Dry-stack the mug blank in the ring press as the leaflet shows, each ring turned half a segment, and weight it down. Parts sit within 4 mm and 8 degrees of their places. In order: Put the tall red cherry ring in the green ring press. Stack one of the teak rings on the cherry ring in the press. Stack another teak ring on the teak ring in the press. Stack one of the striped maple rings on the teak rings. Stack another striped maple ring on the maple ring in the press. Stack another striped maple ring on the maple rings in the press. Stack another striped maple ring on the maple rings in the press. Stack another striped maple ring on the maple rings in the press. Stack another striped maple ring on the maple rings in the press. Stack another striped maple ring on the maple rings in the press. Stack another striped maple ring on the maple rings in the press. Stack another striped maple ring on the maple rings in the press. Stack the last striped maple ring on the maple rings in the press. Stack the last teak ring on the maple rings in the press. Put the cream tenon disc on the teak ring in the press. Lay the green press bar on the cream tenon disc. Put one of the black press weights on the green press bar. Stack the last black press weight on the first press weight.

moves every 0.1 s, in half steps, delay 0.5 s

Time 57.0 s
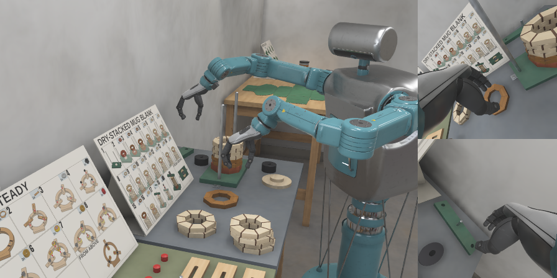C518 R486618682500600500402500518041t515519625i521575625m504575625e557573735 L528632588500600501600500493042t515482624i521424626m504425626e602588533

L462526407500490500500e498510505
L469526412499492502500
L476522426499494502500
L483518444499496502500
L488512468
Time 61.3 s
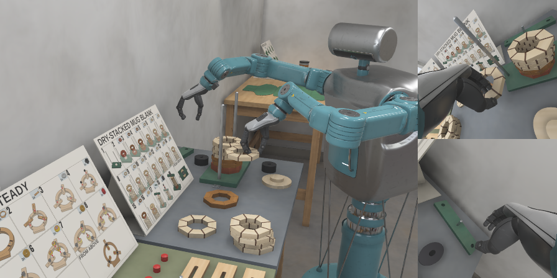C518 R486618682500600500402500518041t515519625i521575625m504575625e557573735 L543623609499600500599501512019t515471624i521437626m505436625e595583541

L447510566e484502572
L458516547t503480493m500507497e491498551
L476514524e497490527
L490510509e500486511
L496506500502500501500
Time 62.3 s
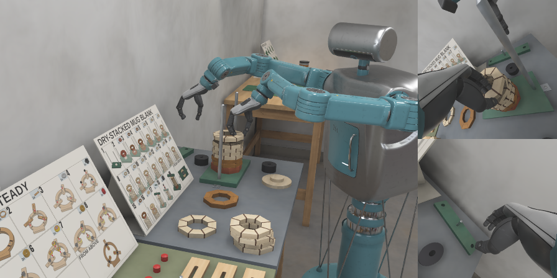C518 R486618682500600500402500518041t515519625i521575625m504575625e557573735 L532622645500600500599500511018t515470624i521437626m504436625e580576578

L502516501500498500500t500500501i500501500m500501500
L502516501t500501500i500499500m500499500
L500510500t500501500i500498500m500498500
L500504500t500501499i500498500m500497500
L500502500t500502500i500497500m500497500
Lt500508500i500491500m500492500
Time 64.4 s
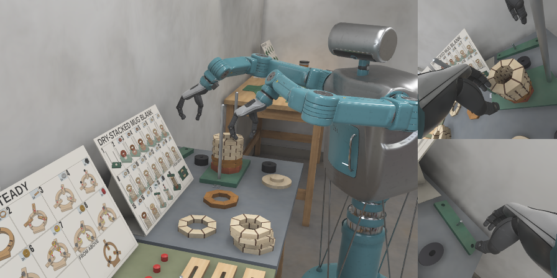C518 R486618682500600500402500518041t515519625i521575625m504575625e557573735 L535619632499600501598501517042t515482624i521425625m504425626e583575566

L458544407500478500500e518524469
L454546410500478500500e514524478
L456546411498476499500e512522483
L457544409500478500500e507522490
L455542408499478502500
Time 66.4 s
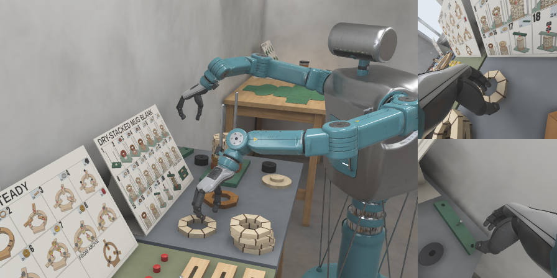C518 R486618682500600500402500518041t515519625i521575625m504575625e557573735 L505651545500600500572499569042t515482624i521425625m504425626e593592544

L500530500t500488500i500511500m500512500
L500520500t500493500i500508500m500506500
L500510500t501495498i500503499m500501499
Lt502485495i499508497m500504498
Lt503475491i499514495m500507497
Lt503475491i499514495m500508497
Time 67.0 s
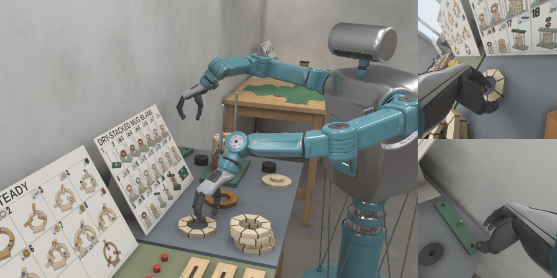C518 R486618682500600500402500518041t515519625i521575625m504575625e557573735 L505654545500600500572499569031t515476624i521429625m504431625e593594545

Lt503475491i499516495m500509497
Lm500510497
hold
L501492498
L502478501
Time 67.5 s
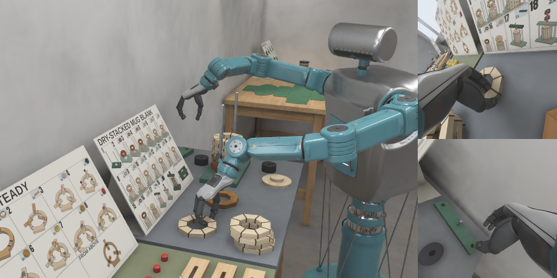C518 R486618682500600500402500518041t515519625i521575625m504575625e557573735 L505657545500600500572500569019t515469623i521436625m504435625e593595545

L506460516500504500500
L518448539500510500500
L530444561500516500500
L540450579500520500500e515468476
L546456588500524500500
L554460591500526500500
L559460589500530500500t502475490m501509496
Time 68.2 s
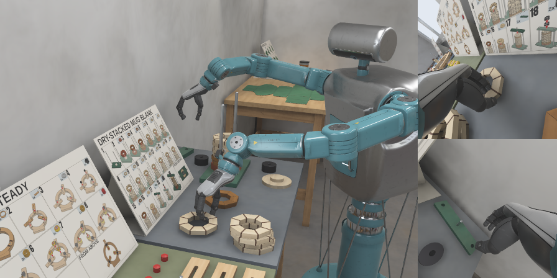C518 R486618682500600500402500518041t515519625i521575625m504575625e557573735 L505654545500600500572500569018t515469624i520436625m504436625e594593544

L562460586501532498500
L564460583501532498500e509476489
L567460582501534498500e508474492
L567462582501534498500e503476497
L567460582501536498500
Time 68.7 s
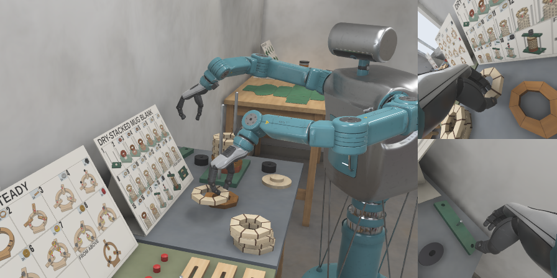C518 R486618682500600500402500518041t515519625i521575625m504575625e557573735 L514641564499600500583501556018t515469624i520436625m504436625e598586537

L563460585501536498500
L559462589501534498500t501476491
L548462595500534500500
L533464600500532500500e466472546
L510470603500530500500
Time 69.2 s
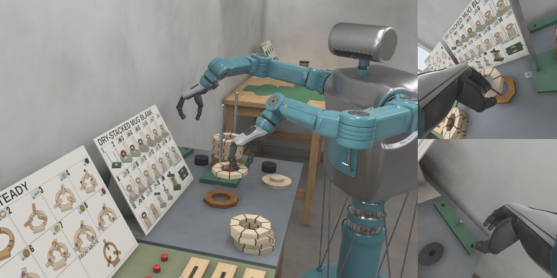C518 R486618682500600500402500518041t515519625i521575625m504575625e557573735 L533629588499600500596501526018t515469623i520436625m504436625e600581535

L482476601501528498500
L458484595501526498500
L443492589500522500500
L444502574501516503500
L454508556502510501500e478504554
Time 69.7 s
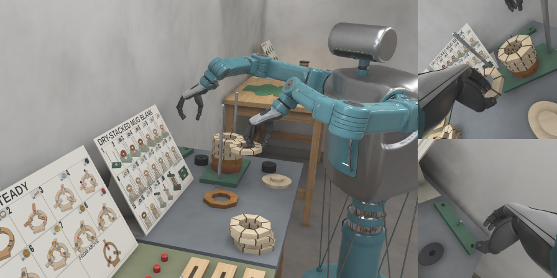C518 R486618682500600500402500518041t515519625i521575625m504575625e557573735 L547619612499600500600501496018t514469623i520436625m504436625e595575541

L469512535502506501500
L484512517
L493508506
hold
hold
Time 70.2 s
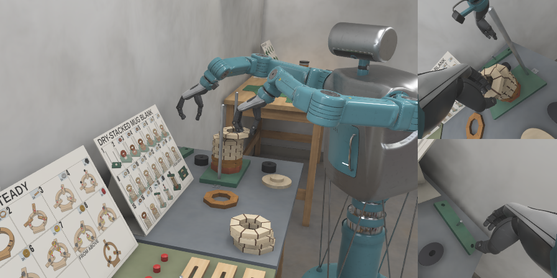C518 R486618682500600500402500518041t515519625i521575625m504575625e557573735 L537616636500600500597500474018t514469623i520436625m504435625e585574561

Lt501477491i500516494
hold
L500502500t501483494i500512496m500508497
L503508499t501494499i500504499m500503499
L503516499t501500500i499499500m500499500
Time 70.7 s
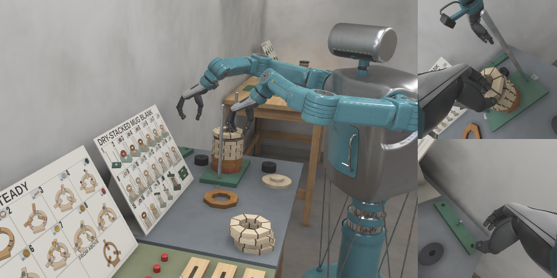C518 R486618682500600500402500518041t515519625i521575625m504575625e557573735 L532618641500600500596500472018t514469623i520436625m504435625e583575566

L503516499t501501500i499498500
L500510500t500501500i500498500m500498500
L500504500t500501500i500498500m500498500
Lt500506500i500494500m500494500
Lt501510500i500491500m500492500
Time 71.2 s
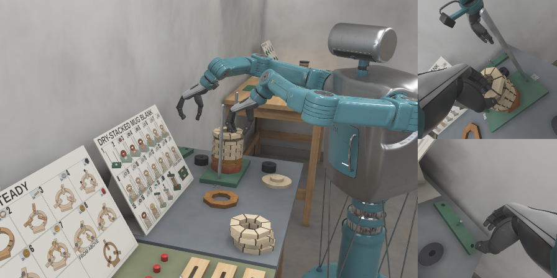C518 R486618682500600500402500518041t515519625i521575625m504575625e557573735 L532619641500600500596500472019t514470624i521436625m504435625e583576566

Li501493500
hold
hold
hold
L501478498
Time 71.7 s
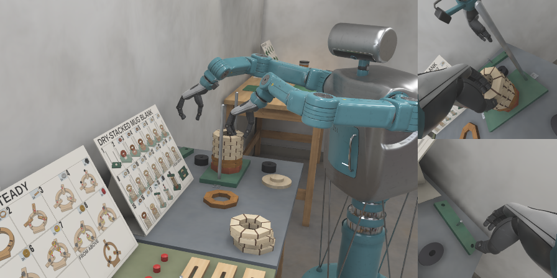C518 R486618682500600500402500518041t515519625i521575625m504575625e557573735 L533621641500600501596500472024t514472624i520433625m504432625e583577565

L502458490
L507460455
L514480419500498500500e529488430
L515502397500496500500
L516514394
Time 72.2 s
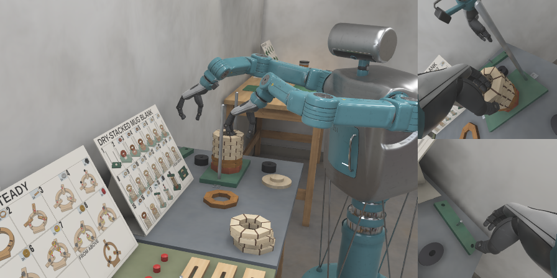C518 R486618682500600500402500518041t515519625i521575625m504575625e557573735 L533621641500600500596500472042t515482624i521425625m504425625e583577565

L516522394498496499500
L514524393498496499500
L511526391500496500500e562516424
L509526390501494498500e566514431
L508526392499494497500e567516438
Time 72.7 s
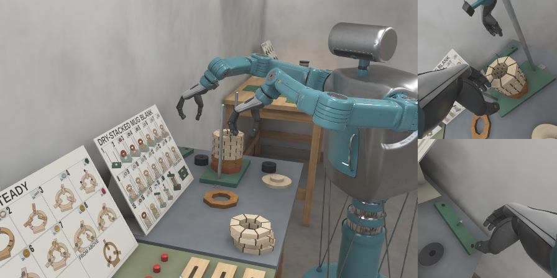C518 R486618682500600500402500518041t515519625i521575625m504575625e557573735 L535615624499600501596501474042t515482624i521425625m504425625e588574553

L507526394498494499500e565516448
L505528393500494500500e567516453
L505528393500494500500e567514457
L506528391
L505528393500496500500
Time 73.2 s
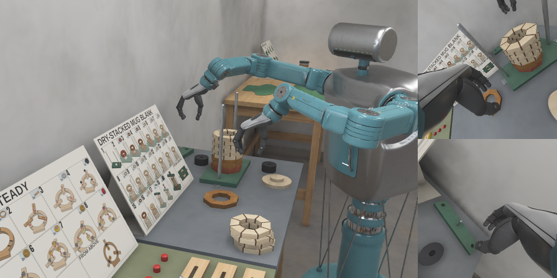C518 R486618682500600500402500518041t515519625i521575625m504575625e557573735 L539622595500600501597501477042t515482624i521425625m504425625e604579531

L505528393500494500500
L508528392500494500500
L508526392
L508526392498496499500
L508526397498496499500e530500491
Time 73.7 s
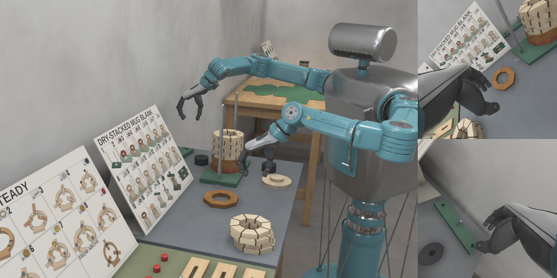C518 R486618682500600500402500518041t515519625i521575625m504575625e557573735 L540629569500600500598500481042t515482624i521425625m504425625e621584519

L508524403500496500500
L507518420
L505516439
L504510462
L502504481
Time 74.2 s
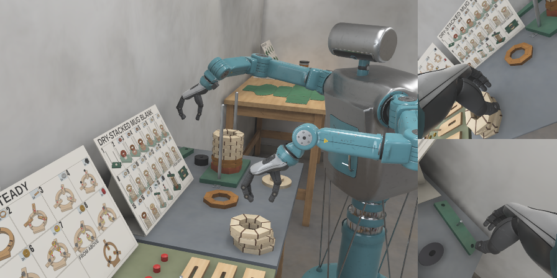C518 R486618682500600500402500518041t515519625i521575625m504575625e557573735 L543636538500600500599500486042t515482624i521425625m504425625e635587514

hold
hold
hold
L500516500t500495501i500505501m500506500
L500530500500498500500t500489501i500510501m500512500
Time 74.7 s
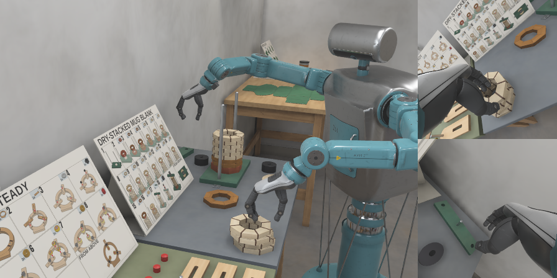C518 R486618682500600500402500518041t515519625i521575625m504575625e557573735 L544641521500600501599500487042t515482624i521425625m504425625e639588513

L501532498t500488500i500512500m500512500
L500520500t500497499i500503499m500501499
L500510500t501492498i500507498m500503499
Lt502482494i499512496m500506497
L500502500t503473490i499518494m500510497
Lt503473490i499517494
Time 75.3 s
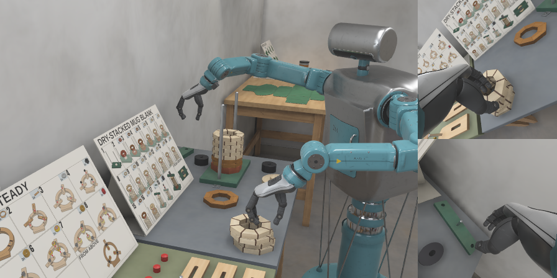C518 R486618682500600500402500518041t515519625i521575625m504575625e557573735 L544644521500600500599500488032t515477625i521429626m504431626e639589513

hold
hold
Lt502474490
L500494504
L499484513
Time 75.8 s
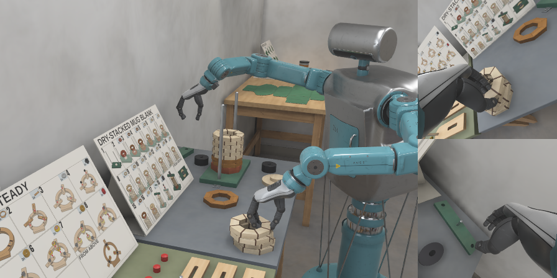C518 R486618682500600500402500518041t515519625i521575625m504575625e557573735 L544647521500600500599500488018t515470624i521437625m504436625e639589513

L499472532500502500500
L498464560500506500500
L499460582500508500500
L497456597500510500500e481482505
L501454603500514500500t503475491m501509496
L503456606500516500500
L508460606500516500500
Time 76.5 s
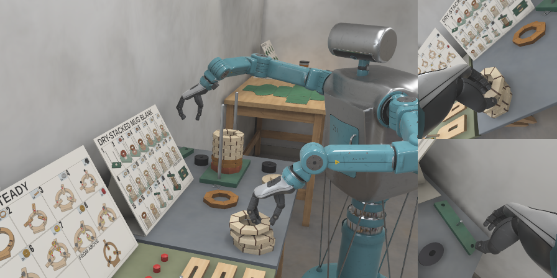C518 R486618682500600500402500518041t515519625i521575625m504575625e557573735 L544644524500600500599500487018t515469624i521437625m504436625e639589513

L508460606500516500500
L511462605500518500500e459482515
L512464606500518500500e455480517
L514464607503518499500e451482522
L513464609503518499500e443482530
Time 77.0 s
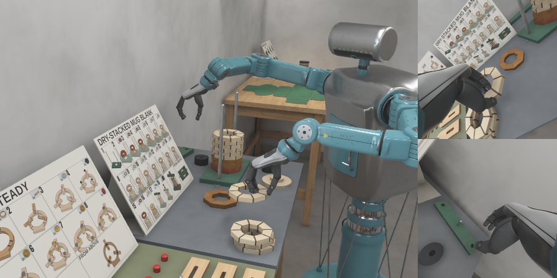C518 R486618682500600500402500518041t515519625i521575625m504575625e557573735 L544632549500600500597500477018t515470624i521437625m504436625e634585514

L510466607500518500500e439480534
L504470609500518500500e433480543
L500472609502518501500e432480551
L491474610502518501500
L478480609500516500500
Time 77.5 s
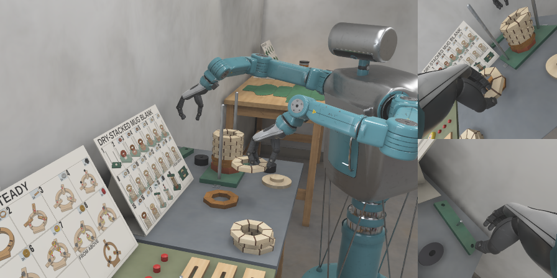C518 R486618682500600500402500518041t515519625i521575625m504575625e557573735 L547622577500600500593500462018t515470624i521437625m504436625e622581519

L465488605500514500500
L454496600502512501500
L445502591502510501500e444496582
L445506576502508501500
L454508560501506503500
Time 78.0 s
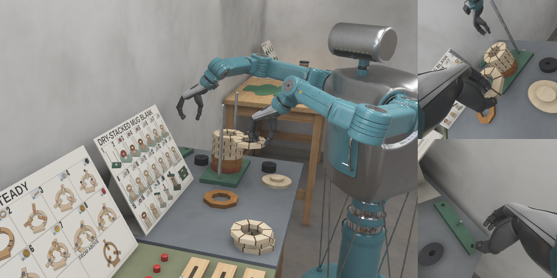C518 R486618682500600500402500518041t515519625i521575625m504575625e557573735 L548615603500600500586500449018t515470624i521437625m504436625e605576531

L467508540
L482506521t502476491
L492504508
hold
hold
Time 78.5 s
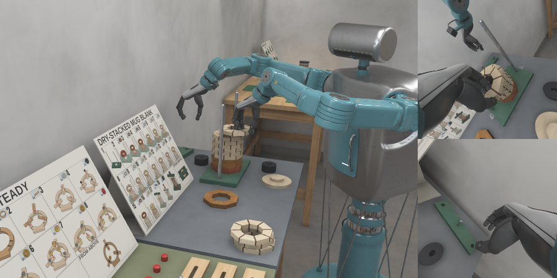C518 R486618682500600500402500518041t515519625i521575625m504575625e557573735 L536613631501600500579499439018t515470624i521437625m504436625e588574553

hold
hold
L500508500t501481494i500513496m500507497
L500516500t500494498i500504499m500503499
L500518500t500501500i500499500m500499500
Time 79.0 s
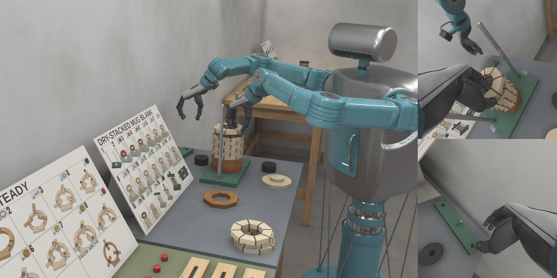C518 R486618682500600500402500518041t515519625i521575625m504575625e557573735 L531615638500600501578500438018t515470624i521437625m504436625e585575559

L500512500t500501500m500499500
Lt500501500i500498500m500498500
Lt500502500i500498500m500498500
Lt500505500i500494500m500495500
Lt500510500i500491500m500491500
Lt500508500
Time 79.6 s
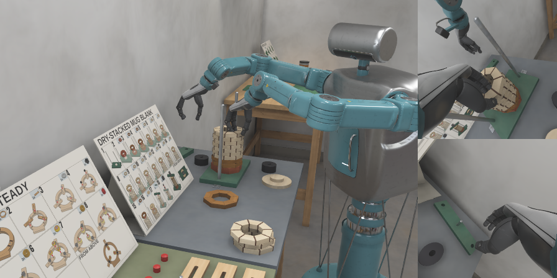C518 R486618682500600500402500518041t515519625i521575625m504575625e557573735 L531618637500600501578501438022t515472624i521435625m504435625e585577559

hold
hold
L501476498
L503456488
L507460455500496500500
L514480419498494499500e533488436
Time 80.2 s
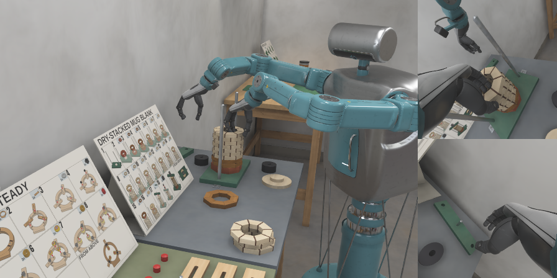C518 R486618682500600500402500518041t515519625i521575625m504575625e557573735 L531618637500600501578501438039t515480624i521426625m504426625e585577559

L517504396500492500500e544500419
L519518393500492500500
L516526394501492498500
L514530393499490497500
L513532392498488499500
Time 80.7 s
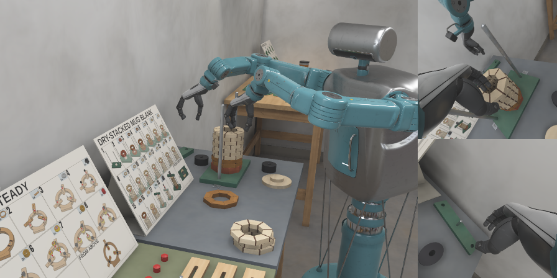C518 R486618682500600500402500518041t515519625i521575625m504575625e557573735 L532612634499600500579501439042t515482624i521425625m504425625e587574556

L513532392498488499500e563516442
L510532393500488500500e565514448
L509534395500488500500e564516454
L509534395501488498500e562518459
L510534393501488498500e558516467
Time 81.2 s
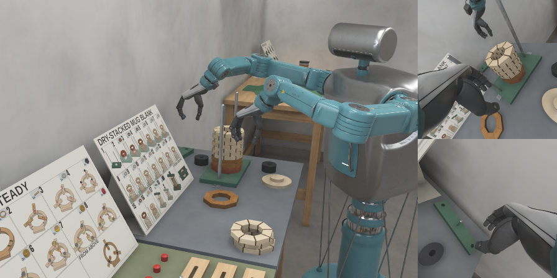C518 R486618682500600500402500518041t515519625i521575625m504575625e557573735 L536616606500600501584501445042t515482624i521425625m504425625e600578535

L508534392500488500500e556514472
L508534392498488499500
L509534395498488499500
L509534395500488500500
L510534393500488500500
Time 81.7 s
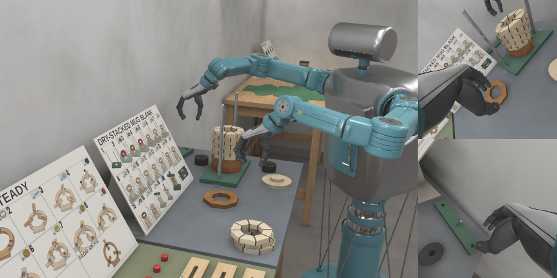C518 R486618682500600500402500518041t515519625i521575625m504575625e557573735 L539625577500600501589501455042t515482624i521425625m504425625e617583521

L510532393500490500500
L510530397500492500500
L510530402498492499500
L509526419497494501500e512502497
L507522440e510500498
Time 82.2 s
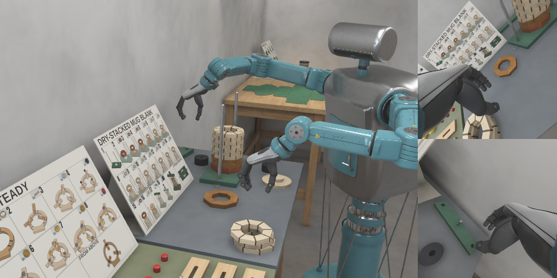C518 R486618682500600500402500518041t515519625i521575625m504575625e557573735 L541634549500600501594500465042t515482624i521425625m504425625e631587515

L503514464
L501508483
L500504496
hold
hold
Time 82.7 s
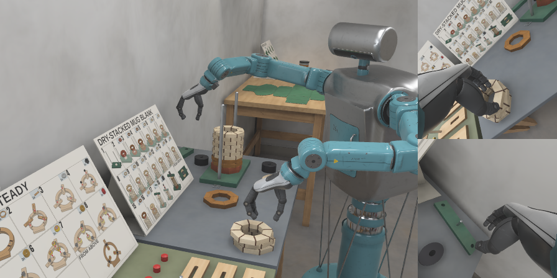C518 R486618682500600500402500518041t515519625i521575625m504575625e557573735 L544642523500600500596500472042t515482624i521425625m504425625e638589513

hold
L500516500t500495500i500505500m500506500
L501530498t500489500i500511500m500511500
L501530498t500489500i500512500m500512500
L500520500t500490500i500507500m500505500
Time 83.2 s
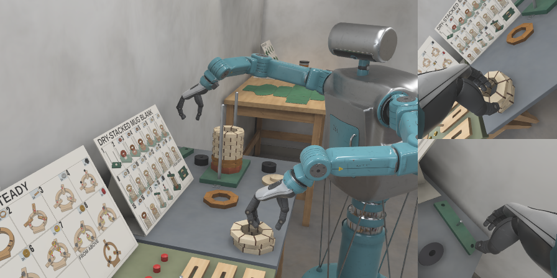C518 R486618682500600500402500518041t515519625i521575625m504575625e557573735 L545644517500600500596500472042t515482624i521425625m504425625e638590513

R500500500 L500510500t500498501i500505500m500505500
L500504500t501497499i500503499m500502499
Lt502486495i499510496m500506497
Lt503476491i499515494m501508496
Lt503475491i499516494
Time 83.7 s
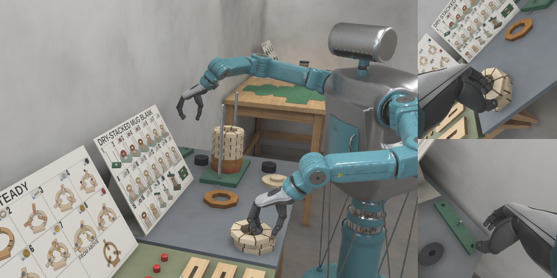C518 R486618682500600500402500518041t515519625i521575625m504575625e557573735 L545649517500600500596500472022t515472624i521436625m504435625e638591514

Lt503474490i499517494m500509497
hold
L500494504
L500484511
L502474531
L505468559t502476492
